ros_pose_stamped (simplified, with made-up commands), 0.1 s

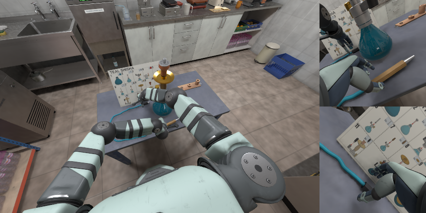R 669 -53 764, 0 7 -100, 100 7 0, 66, tips 13 -1 105, 18 77 106, 3 78 105, -10 78 102. L 426 -169 761, 7 -40 -91, -99 -17 0, 28, tips 12 -11 104, 12 -67 106, 5 -37 62, -8 -34 55. Base. Head -19 55. Camera 124 -24 1459, 54 -19 -82, -33 -95 0
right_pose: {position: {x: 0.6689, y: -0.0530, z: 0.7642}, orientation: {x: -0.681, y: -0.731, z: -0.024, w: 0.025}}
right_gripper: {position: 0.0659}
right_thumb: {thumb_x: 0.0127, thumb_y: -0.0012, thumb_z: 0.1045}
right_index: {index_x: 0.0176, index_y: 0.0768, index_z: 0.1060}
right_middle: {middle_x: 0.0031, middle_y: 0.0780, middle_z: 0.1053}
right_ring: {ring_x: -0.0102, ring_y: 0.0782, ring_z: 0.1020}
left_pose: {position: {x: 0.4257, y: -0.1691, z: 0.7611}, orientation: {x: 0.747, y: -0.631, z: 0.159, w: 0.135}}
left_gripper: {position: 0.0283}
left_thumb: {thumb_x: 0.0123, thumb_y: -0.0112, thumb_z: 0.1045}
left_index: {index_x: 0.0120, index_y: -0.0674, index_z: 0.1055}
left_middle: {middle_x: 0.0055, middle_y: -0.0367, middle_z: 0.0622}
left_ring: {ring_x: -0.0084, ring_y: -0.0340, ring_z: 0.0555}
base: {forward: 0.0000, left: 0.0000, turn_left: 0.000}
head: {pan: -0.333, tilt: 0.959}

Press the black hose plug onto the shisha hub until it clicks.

right_pose: {position: {x: 0.6694, y: -0.0602, z: 0.7518}, orientation: {x: -0.681, y: -0.731, z: -0.024, w: 0.025}}
right_gripper: {position: 0.0494}
right_thumb: {thumb_x: 0.0127, thumb_y: 0.0098, thumb_z: 0.1045}
right_index: {index_x: 0.0176, index_y: 0.0718, index_z: 0.1050}
right_middle: {middle_x: 0.0031, middle_y: 0.0680, middle_z: 0.1053}
right_ring: {ring_x: -0.0102, ring_y: 0.0722, ring_z: 0.1020}
left_pose: {position: {x: 0.4263, y: -0.1738, z: 0.7502}, orientation: {x: 0.747, y: -0.632, z: 0.159, w: 0.135}}
left_gripper: {position: 0.0281}
left_thumb: {thumb_x: 0.0122, thumb_y: -0.0115, thumb_z: 0.1045}
left_index: {index_x: 0.0121, index_y: -0.0685, index_z: 0.1055}
left_middle: {middle_x: 0.0055, middle_y: -0.0369, middle_z: 0.0616}
left_ring: {ring_x: -0.0084, ring_y: -0.0340, ring_z: 0.0556}
